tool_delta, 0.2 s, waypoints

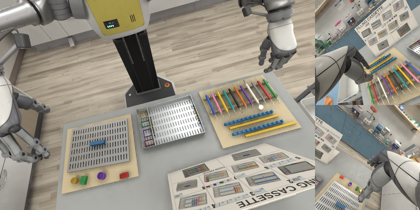R -325 327 136, 0 100 0, 21 0 -98, 104, tips 9 -10 133, 25 112 135, 7 113 135, -11 113 131. L 314 483 397, 0 100 1, -22 -1 97, 8, tips 15 -32 134, 17 -66 136, 7 -47 80, -11 -43 71. Base. Camera 721, -13 87 48, 99 15 0

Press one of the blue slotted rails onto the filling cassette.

R498501500500500500500 L512471535501500500501t500500500i500500500m500500500 B500500500
